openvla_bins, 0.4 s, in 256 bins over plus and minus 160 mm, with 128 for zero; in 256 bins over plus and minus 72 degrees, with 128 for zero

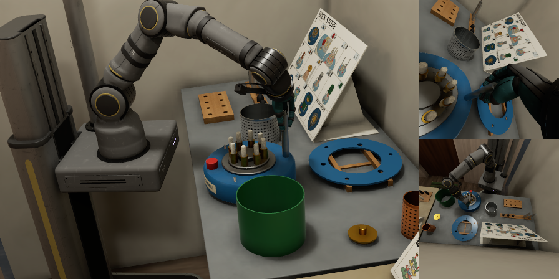R 182 -37 1297, 10 88 45, 47 -45 76, 14, tips 13 26 105, 20 54 105, 5 52 105. Base. Camera 734, -10 -88 -46

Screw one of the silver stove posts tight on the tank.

128 128 128 128 128 128 0 129 136 125 128 125 127 128 125 126 128 128 128
